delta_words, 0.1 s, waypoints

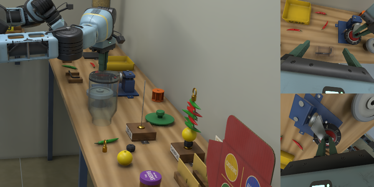R -109 542 1808, -1 100 1, -42 1 -91, 12. L -244 487 1935, 63 77 9, 14 0 -99, 110. Base. Camera 643, 3 33 94, 100 -8 0

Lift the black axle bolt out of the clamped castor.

R near 1 tipaway 1 ccw 38 tipright 1 close 3 L right 0 cw 1 B500500500
